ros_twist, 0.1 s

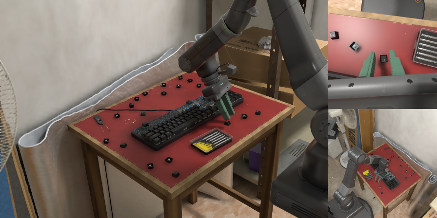R 422 -13 40, -47 -9 -88, -21 98 1, 27. Base. Camera -246 918 710, 63 -60 -49, -71 -71 -5

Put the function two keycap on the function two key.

twist: {linear: {x: 0.000, y: 0.000, z: 0.000}, angular: {x: 0.00, y: 0.00, z: 0.00}}
gripper: {position: 0.027}
cmd_vel: {linear: {x: 0.000, y: 0.000}, angular: {z: 0.00}}
